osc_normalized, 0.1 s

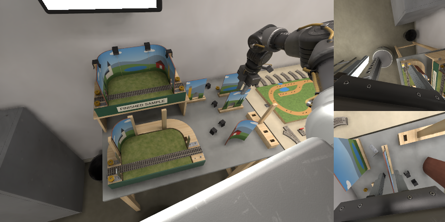R 525 -626 173, 0 1 -100, -99 16 0, 30. L 330 400 498, 0 -1 -100, 82 -57 0, 110. Base. Head -23 52. Camera 119 -30 767, 57 -24 -79, -39 -92 0

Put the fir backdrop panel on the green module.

[0.012, -0.003, -0.047, 0.000, 0.000, 0.000, 0.46, 0.000, 0.000, 0.000, 0.000, 0.000, 0.000, -1.00, 0.000, 0.000, 0.000, 0.000, 0.000]
